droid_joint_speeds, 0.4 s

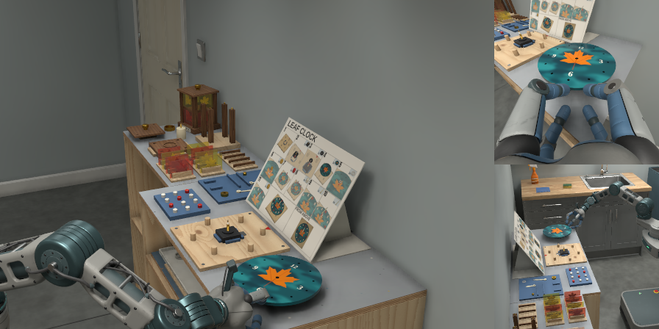R joints 66 -23 60 71 -66 15 92, 683 -265 33, 69 56 -45, 20 -75 -63, 40, tips 0 -30 157, 29 0 157, 0 30 158, -29 0 157. Torso joints 584. Base. Camera 214 -1386 871, 35 86 -38, 92 -38 0

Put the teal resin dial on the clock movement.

[-0.16, 0.02, 0.04, -0.10, 0.08, -0.06, 0.09, 0.75, 0.000, 0.000, 0.000, 0.000, 0.000, 0.000, 0.000, 0.000, 0.000, 0.000, 0.000, 0.000, 0.000, 0.000, 0.000, 0.000]
